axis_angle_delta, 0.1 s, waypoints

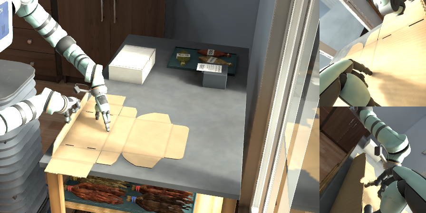R 382 -28 80, 8 28 -96, 24 93 29, 26, tips 10 13 90, 13 67 91, 5 37 62. L 471 48 11, 1 -2 -100, -70 71 -2, 59, tips 13 11 103, 14 -86 105, 5 -36 63. Base. Camera 941 -1353 982, -15 84 -51, 98 20 4

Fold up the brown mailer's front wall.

right position: -3.5 -6.1 1.8; rotation: -0.12 0.15 0.98 4.0; gripper: 2.8; thumb: 0.3 -0.1 0.0; index: 0.0 0.0 0.0; middle: 0.1 0.0 0.0
left position: -0.2 0.1 -0.8; rotation: 0.78 0.59 0.21 1.0; gripper: 4.4; thumb: 0.2 -0.6 0.1; index: 0.0 1.1 0.2; middle: 0.0 0.0 0.0
base: 0.0 -0.1 0.0
